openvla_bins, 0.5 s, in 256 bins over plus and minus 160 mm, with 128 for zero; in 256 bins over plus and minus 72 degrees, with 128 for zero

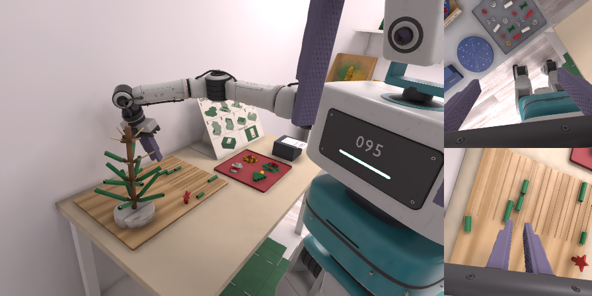R -245 33 982, 24 75 62, 87 11 -47, 18. L 114 -6 214, -8 90 43, -42 -42 80, 128. Base. Camera 581, 8 -90 -43

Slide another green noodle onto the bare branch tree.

127 150 160 140 140 127 36 128 128 128 128 128 128 255 128 128 128
